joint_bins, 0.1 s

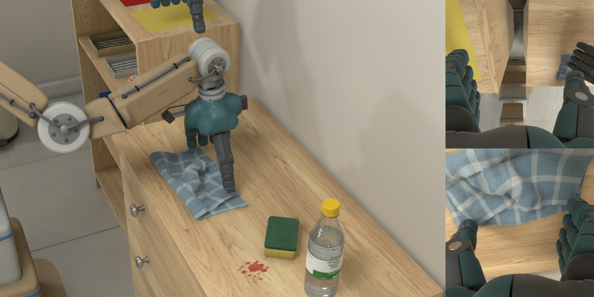R joints 35 29 75 30 -104 -78, 606 -383 51, 9 3 -100, 15 99 5, 151, tips 0 -90 182, 43 87 184, 14 87 184, -14 87 184, -43 87 184. L joints 91 -6 27 17 -109 121, 657 -68 288, 0 0 -100, 1 -100 0, 156, tips 0 97 180, 43 -93 183, 14 -93 183, -14 -93 183, -43 -93 183. Torso joints 585. Camera 91 -1513 940, 35 74 -57, 91 -42 0

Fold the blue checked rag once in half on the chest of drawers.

128 128 128 128 128 128 242 128 120 124 128 131 126 128 131 126 128 131 126 128 131 126 128 128 128 128 128 128 255 128 128 128 128 128 128 128 128 128 128 128 128 128 128 128 128
